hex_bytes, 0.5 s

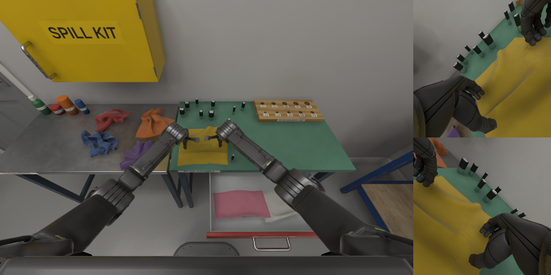R 66 640 473, 0 100 -5, 0 5 100, 45, tips 13 13 104, 17 71 106, 3 70 105, -11 70 103, -22 68 93. L -104 643 467, -1 100 -5, 0 -5 -100, 50, tips 13 -8 105, 17 -72 106, 3 -70 106, -11 -70 102, -23 -71 92. Base. Head 0 52. Camera 1496, 0 79 61, 100 0 0

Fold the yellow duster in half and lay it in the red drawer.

8017D38157AE7FE8006A07FA7508148008037FC80081080A8008008008008008008028258038738007FD7988077AB7F480182F7FF80081A7FA800800800800800800800800800800800
